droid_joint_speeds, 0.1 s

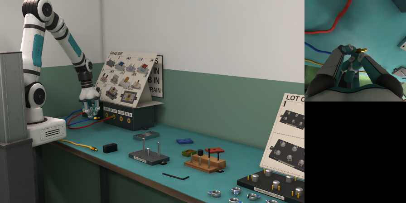R joints -11 8 127 -13 42 147, 471 42 86, 7 -14 -99, -60 -80 7, 2, tips 0 -9 146, -22 7 85, -4 -1 131, -7 12 144, 14 6 110. Torso joints 586. Base. Camera -1005 -1432 531, 79 59 -18, 60 -80 -1

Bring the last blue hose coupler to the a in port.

[-0.37, 0.23, -0.25, -0.34, -0.24, -0.42, 1.00, 0.000, 0.000, 0.000, 0.000, 0.000, 0.000, 0.000, 0.000, 0.000, 0.000, 0.000, 0.000, 0.000, 0.000, 0.000, 0.000, 0.000, 0.000, 0.00]
